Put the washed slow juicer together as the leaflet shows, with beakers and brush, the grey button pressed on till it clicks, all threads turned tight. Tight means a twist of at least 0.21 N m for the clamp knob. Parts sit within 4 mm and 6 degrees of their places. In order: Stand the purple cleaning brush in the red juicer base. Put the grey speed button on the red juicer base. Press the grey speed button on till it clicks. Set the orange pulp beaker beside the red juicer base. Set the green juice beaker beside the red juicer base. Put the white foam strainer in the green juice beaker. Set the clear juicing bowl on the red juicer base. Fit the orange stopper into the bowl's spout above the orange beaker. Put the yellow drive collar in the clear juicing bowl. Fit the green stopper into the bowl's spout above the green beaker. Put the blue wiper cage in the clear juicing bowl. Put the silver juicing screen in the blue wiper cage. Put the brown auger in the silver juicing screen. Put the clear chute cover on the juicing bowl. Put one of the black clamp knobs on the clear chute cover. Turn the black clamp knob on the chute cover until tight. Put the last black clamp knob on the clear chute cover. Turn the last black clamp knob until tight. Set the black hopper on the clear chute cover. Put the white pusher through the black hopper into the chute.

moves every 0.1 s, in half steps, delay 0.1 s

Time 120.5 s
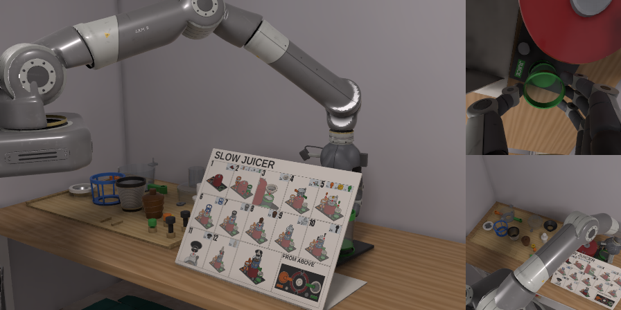C513 R563621610500600501544499590073t500452675i530539677m500549678r470539678e479500600

hold
R498502498
R495504497
R493506496
R497506497
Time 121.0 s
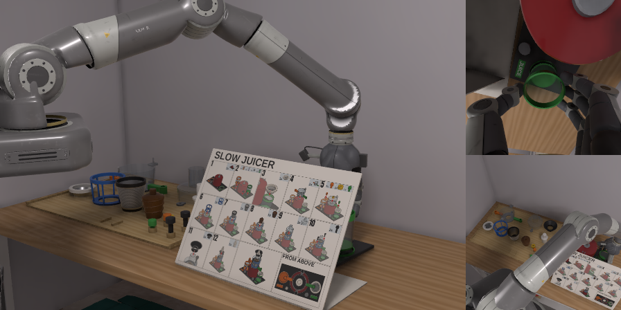C513 R562622610500600501544499590073t500452675i530539677m500549678r470539678e479500600

R500508500
R500508500
R500508500
R498508500
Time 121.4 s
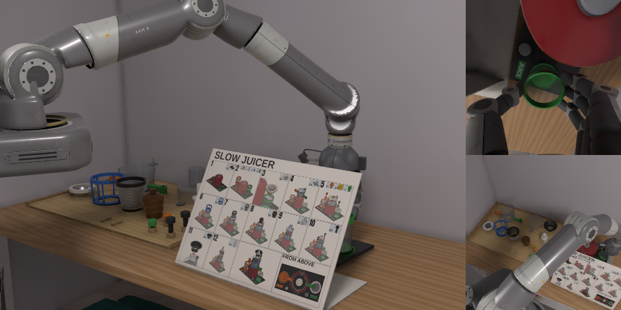C513 R562624609500600501544499590073t500452675i530539677m500549678r470539678e480501600

R498506500
R500504500
hold
hold
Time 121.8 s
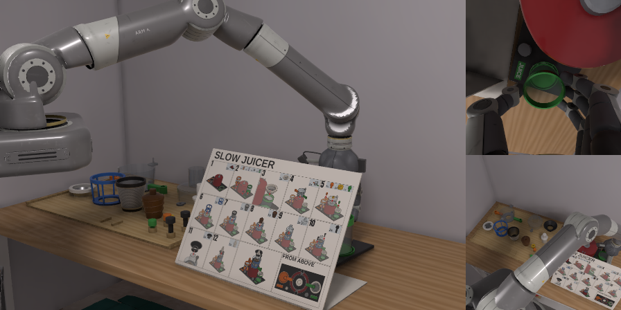C513 R562625609500600501544499590075t500451676i530539677m500549678r470539678e480501600

Rt500510499i500497500m500490499r500496499
Rt500502500i500499500m500498500r500499500
Rt500499500i500501500m500501500r500501500
Rt500498500i500503500m500502500r500503500
Rt500497500i500504500m500504500r500504500
Rt500495500i500508500m500505500r500508500
Rt500489500i500515500m500510500r500515500
Rt500492500m500506500
